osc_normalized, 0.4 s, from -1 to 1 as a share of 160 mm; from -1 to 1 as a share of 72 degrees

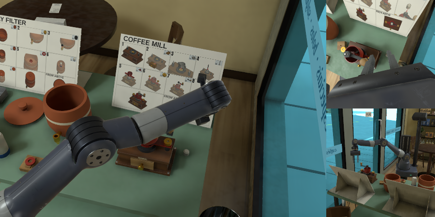R 413 -565 212, 48 15 -87, 29 -96 0, 37. Base. Camera -310 -381 995, 70 -9 -71, -9 -100 4

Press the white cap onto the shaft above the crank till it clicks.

[0.017, -0.074, -0.555, -0.003, 0.006, 0.074, 0.32, 0.000, 0.000, 0.000]
